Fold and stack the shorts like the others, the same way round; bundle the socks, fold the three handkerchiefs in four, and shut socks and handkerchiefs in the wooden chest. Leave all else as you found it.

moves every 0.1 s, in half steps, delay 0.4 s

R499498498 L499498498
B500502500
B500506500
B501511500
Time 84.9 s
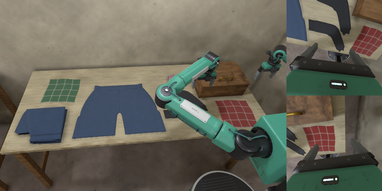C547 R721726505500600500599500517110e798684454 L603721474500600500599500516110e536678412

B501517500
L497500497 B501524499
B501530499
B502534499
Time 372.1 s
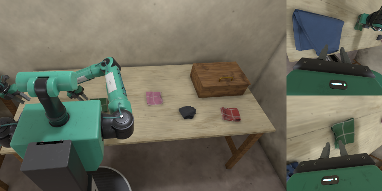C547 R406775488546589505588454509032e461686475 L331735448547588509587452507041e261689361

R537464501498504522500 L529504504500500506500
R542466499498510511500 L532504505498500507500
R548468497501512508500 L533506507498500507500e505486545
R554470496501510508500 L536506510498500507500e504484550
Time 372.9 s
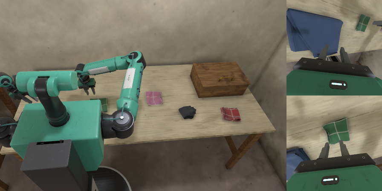C547 R421758488512599502599488503035e503674475 L342738450539592508591460508041e261686376

R572474487498510507500 L554508518498500507500
R572476487500510506500e576488463 L555506520498500507503
R572476487500510506500 L557508521498500507500
R572476487500510506500 L559508520498500507500e536482583
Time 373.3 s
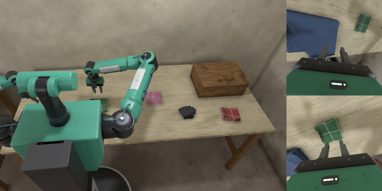C547 R434752487507600502600493495035e516672471 L351740453535594507593465509041e263684386

R571480490501512508500 L559508520498500505500e541482580
R569482491501512508500 L558510523498500507500
R567482489500510506500 L559512520498500507500
R563482491500510506500 L559510520498500507500
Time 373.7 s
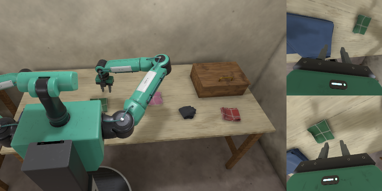C547 R451747484501600501599499487038e538670460 L364742459529596505595471509044e271680408

R557484493501510508500 L557510519498500507500
R552484495501510508500 L555512520498500507500e555490565
R548486497500510504500 L555514520498500507500
R544486498501510502500 L555514520500500506503
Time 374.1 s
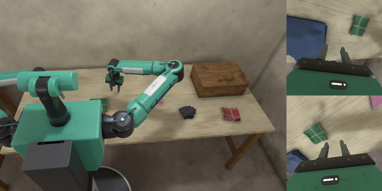C547 R464743483496600502598504480038e550671451 L375744463524597503596475510044e278678420

R544488496501510502500 L554514518500500506500
R542488497501510502500e529502463 L552516519500500506500
R542486497501512502500e525500465 L555518520500500506500
R540486498501512502500 L555520520498500507500
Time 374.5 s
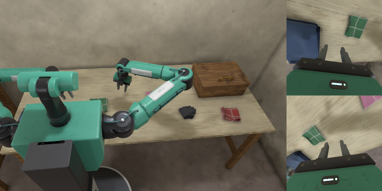C547 R475741482491600503596509472038e562673440 L387747468519598502598481510045e290677435

R540490498501510502500 L555522520498500507500
R538490498503510501500 L555522522500500506500
R538488498503510501500 L557522521501500508500
R535488497501510502500 L557524521501500508500
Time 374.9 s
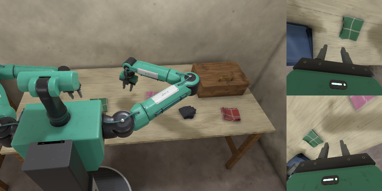C547 R486738482490599504592511463038e570675429 L401752474513599501599487510047e308677448

R533490498501510502500 L557526521500500506500e579510532
R532490499501510502500 L557526521500500506500
R532490499501510502500 L558526523500500506500
R530492499501510502500 L558528523500500506503
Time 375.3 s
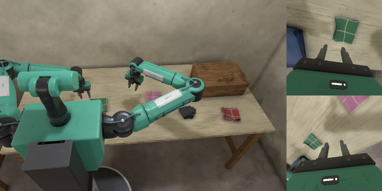C547 R494736482488599506589513457038e574677422 L413757479506600501599494510047e323680457

R528494500503510501500 L560528522500500506500
R526494501503510501500 L560528522500500506500
R523494500501510504500 L560530522500500506500
R522496500501510502500 L555528522500500506500
